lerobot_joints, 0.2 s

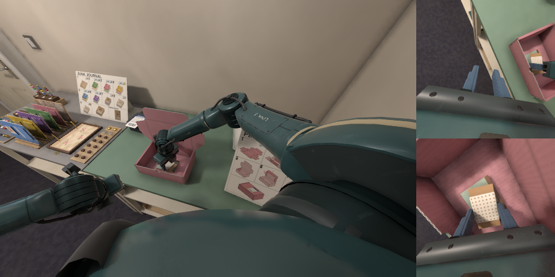R joints 75 17 -114 67 -100 49 36, 542 -91 34, 17 8 -98, 38 -92 -1, 51. L joints 79 38 -105 120 -138 79 97, 442 128 168, 48 5 -87, 9 -100 -1, 30. Torso joints 505. Base. Head -33 46. Camera 97 -44 634, 58 -38 -72, -55 -84 0
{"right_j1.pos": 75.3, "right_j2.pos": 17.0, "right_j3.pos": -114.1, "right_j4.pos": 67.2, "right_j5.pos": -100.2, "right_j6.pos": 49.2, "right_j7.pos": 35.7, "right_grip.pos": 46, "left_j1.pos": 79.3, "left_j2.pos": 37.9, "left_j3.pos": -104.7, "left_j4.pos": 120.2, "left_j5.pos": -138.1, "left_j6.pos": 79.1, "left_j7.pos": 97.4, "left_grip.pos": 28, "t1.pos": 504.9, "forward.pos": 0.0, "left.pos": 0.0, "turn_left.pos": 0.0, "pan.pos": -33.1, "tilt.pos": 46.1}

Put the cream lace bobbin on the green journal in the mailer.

{"right_j1.pos": 75.2, "right_j2.pos": 17.0, "right_j3.pos": -114.1, "right_j4.pos": 67.1, "right_j5.pos": -100.2, "right_j6.pos": 49.1, "right_j7.pos": 35.7, "right_grip.pos": 57, "left_j1.pos": 79.3, "left_j2.pos": 37.9, "left_j3.pos": -104.7, "left_j4.pos": 120.2, "left_j5.pos": -138.1, "left_j6.pos": 79.1, "left_j7.pos": 97.4, "left_grip.pos": 28, "t1.pos": 505.0, "forward.pos": 0.1, "left.pos": -0.1, "turn_left.pos": 0.0, "pan.pos": -33.0, "tilt.pos": 46.1}
